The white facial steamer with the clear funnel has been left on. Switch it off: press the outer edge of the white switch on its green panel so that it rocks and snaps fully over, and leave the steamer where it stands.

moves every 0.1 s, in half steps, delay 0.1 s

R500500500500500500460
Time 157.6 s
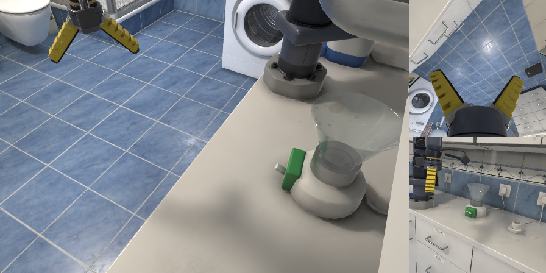C544 R460565370501600500404501473088e496491392

R518506497497494499460
R545516493494486496460
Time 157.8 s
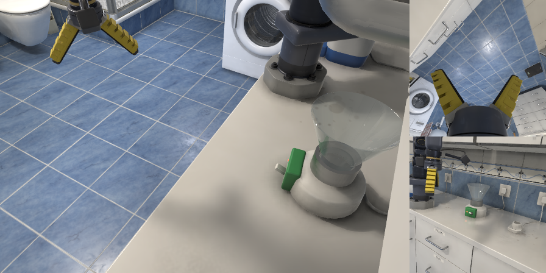C544 R462566370501600499404501471068e497491392

R570524487493476492460
R588530484492470490460
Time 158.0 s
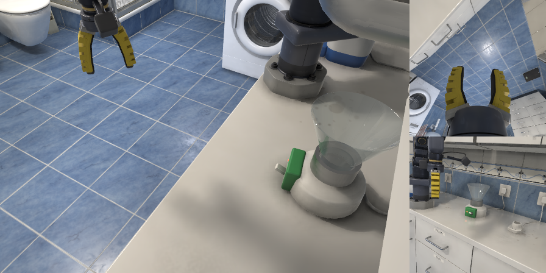C544 R467568369503600497406502466043e499490392

R596534483490468491467
R598534480488466492500
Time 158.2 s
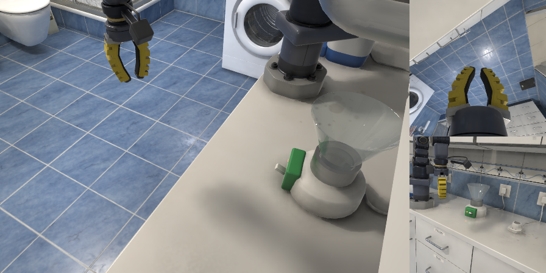C544 R477572367507600495411504455002e503489392

R599536479490466491500
R599536479489468489500
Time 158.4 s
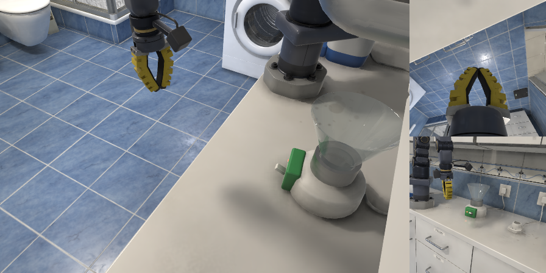C544 R491577365512599491420505441000e508489391

R596534476487468490500
R596534476489466489500
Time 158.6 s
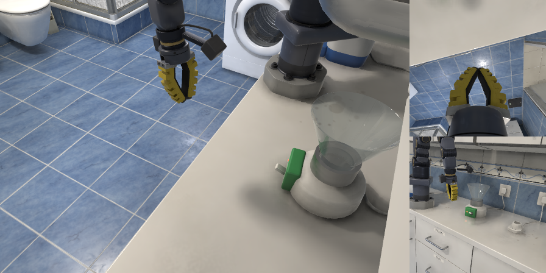C544 R502580362517598488428505431000e510491390

R597536474490466491500
R596536472488466492500
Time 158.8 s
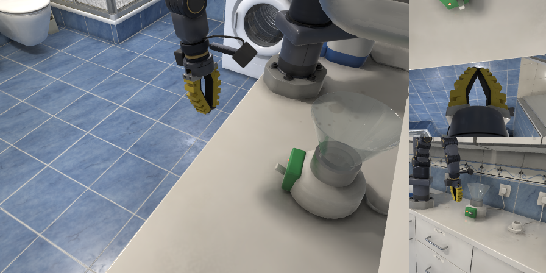C544 R513584359522597487438504422000e513493388

R594538471487468490500
R592538467489468489500
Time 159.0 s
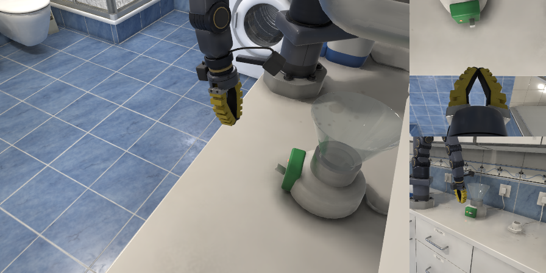C544 R521588357526596487446503416000e514495387

R579530470490472491500
R561524480493478494500
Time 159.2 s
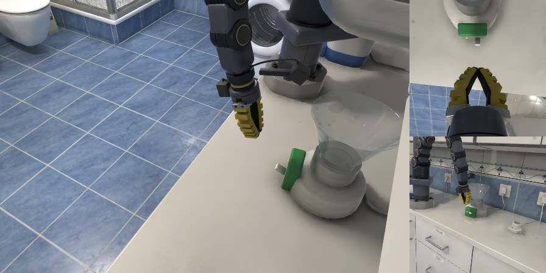C544 R531592354532594486456502410000e516499383

R536516488497486497500
R515506494
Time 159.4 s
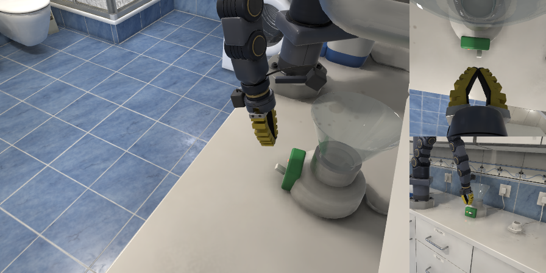C544 R536594352534593487463501407000e517502380

hold
hold
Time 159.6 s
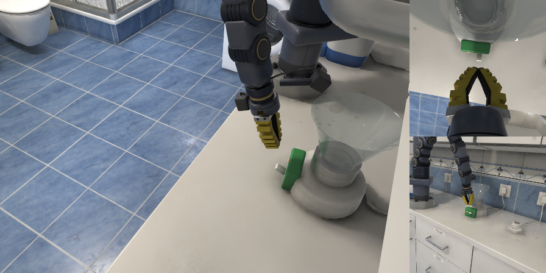C544 R537594351535593487464500407000e518503379

R500502500
R503514497
R506528493
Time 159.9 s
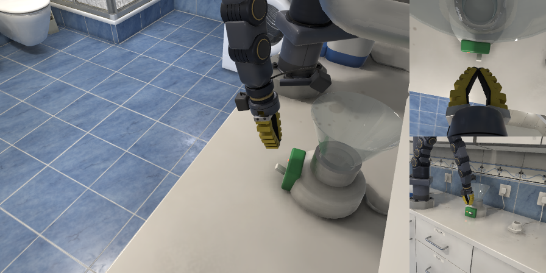C544 R537595351535593487464500407000e518504379

R510540492
R514546492
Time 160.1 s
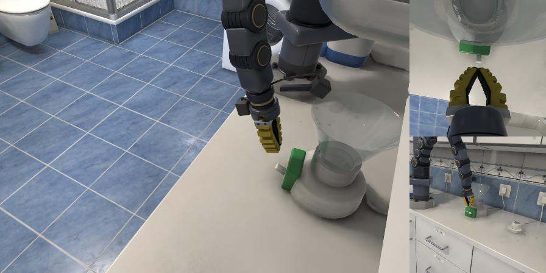C544 R538599350535593487464500407000e518508376

R512540493
R507530495
